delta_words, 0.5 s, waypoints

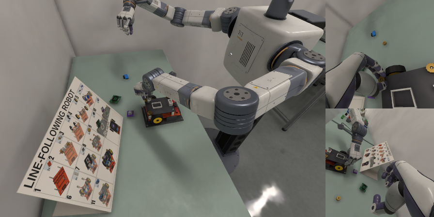R -162 369 856, -4 94 -34, -12 -34 -93, 27, tips 17 18 106, 16 76 107, 6 44 74, -10 40 66, -22 39 59. L -59 573 596, 0 100 -1, 53 -1 -85, 9, tips 17 -33 124, 24 -55 125, 7 -58 125, -10 -42 56, -22 -42 51. Base. Camera 657, 3 73 68, 100 -4 0

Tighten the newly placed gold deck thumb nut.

R left 1 down 1 tipaway 0t500500500m500500500r500500500l501500500 L left 2 tipaway 1 cw 46 close 9t497479492i498509496m499511495r500500500l500500500 B500500500
